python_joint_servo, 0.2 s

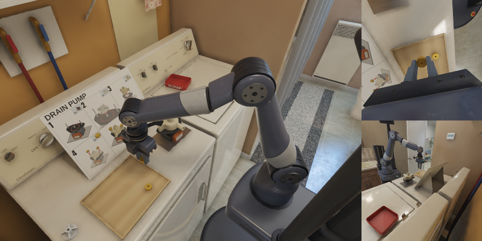R joints -37 35 72 -1 74 -61, 461 295 122, 1 -1 -100, -99 -13 0, 25. Torso joints 511. Camera 42 553 757, 49 -54 -69, -75 -67 0
arm.servo_j([-0.637, 0.606, 1.249, -0.009, 1.285, -1.058])
arm.gripper.move(0.025)
torso.move(0.511)

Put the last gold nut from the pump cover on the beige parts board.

arm.servo_j([-0.706, 0.642, 1.252, -0.002, 1.241, -0.661])
arm.gripper.move(0.021)
